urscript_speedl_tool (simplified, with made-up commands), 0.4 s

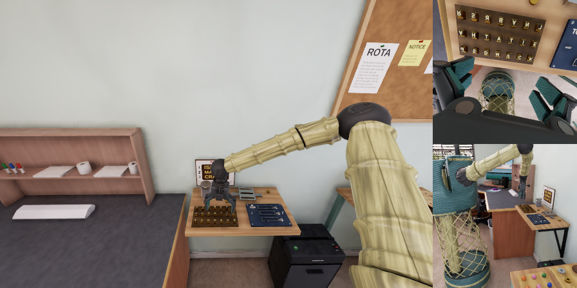R 19 585 523, 0 100 -1, 99 -1 -14, 112. Base. Camera 728, 0 41 91, 100 0 0

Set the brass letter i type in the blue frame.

speedl(in_tool([0.014, 0.003, 0.016, 0.07, -0.01, 0.26]), a=5)
rq_move(91)
set_base([0.000, 0.000, 0.000])
